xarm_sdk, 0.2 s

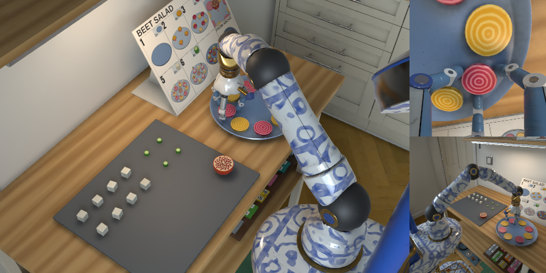R 532 -275 23, 0 0 -100, 70 71 0, 56, tips 0 -34 146, 33 18 146, -31 18 146. Base. Camera -30 672 1127, 38 -55 -75, -82 -57 0
arm.set_servo_cartesian([532.3, -275.1, 22.5, 179.8, -0.2, 135.6])
arm.set_gripper_position(332)
arm.move_thumb(0.0, -34.0, 146.4)
arm.move_index(32.8, 18.2, 146.3)
arm.move_middle(-30.9, 18.1, 146.2)
base.move(0.0, 0.0, 0.0)

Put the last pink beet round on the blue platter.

arm.set_servo_cartesian([531.2, -273.5, 36.2, 179.8, -0.3, 135.6])
arm.set_gripper_position(456)
arm.move_thumb(0.0, -46.0, 146.4)
arm.move_index(40.2, 22.9, 146.3)
arm.move_middle(-41.9, 24.1, 146.2)
base.move(0.1, -0.1, 0.0)
